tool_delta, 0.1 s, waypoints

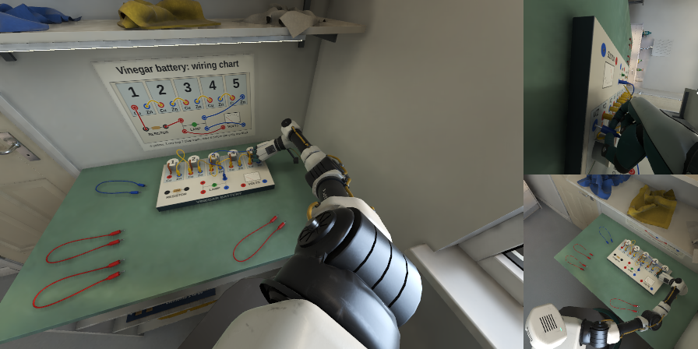R -25 571 679, -56 62 55, -70 0 -71, 1, tips 18 34 107, 19 56 108, 7 45 63, -10 43 56, -22 42 51. Base. Head -50 45. Camera 1483, 1 72 70, 100 -1 0

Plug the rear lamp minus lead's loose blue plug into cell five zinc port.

R502501497499499501499t502516492i503485489m500500500r500500500l501499501 B500500500 E503500
